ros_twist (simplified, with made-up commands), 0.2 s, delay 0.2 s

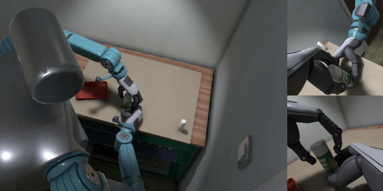R 446 129 29, 5 91 -41, 100 -6 0, 27, tips 15 26 124, 22 67 125, 4 69 125. L 447 129 83, 0 1 -100, -52 86 1, 48, tips 15 -15 124, 24 -78 125, 6 -78 125. Base. Camera 56 -473 1201, 34 44 -83, 87 -49 10

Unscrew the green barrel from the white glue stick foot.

right_twist: {linear: {x: 0.003, y: 0.000, z: 0.000}, angular: {x: 0.00, y: 0.00, z: 0.60}}
right_gripper: {position: 0.013}
right_thumb: {thumb_x: 0.000, thumb_y: 0.000, thumb_z: 0.000}
right_index: {index_x: 0.000, index_y: 0.000, index_z: 0.000}
right_middle: {middle_x: 0.000, middle_y: 0.000, middle_z: 0.000}
left_twist: {linear: {x: 0.000, y: -0.003, z: 0.000}, angular: {x: -0.02, y: -0.01, z: -1.64}}
left_gripper: {position: 0.042}
left_thumb: {thumb_x: 0.000, thumb_y: -0.019, thumb_z: 0.000}
left_index: {index_x: -0.003, index_y: 0.023, index_z: 0.001}
left_middle: {middle_x: -0.001, middle_y: 0.016, middle_z: 0.001}
cmd_vel: {linear: {x: 0.000, y: 0.000}, angular: {z: 0.00}}
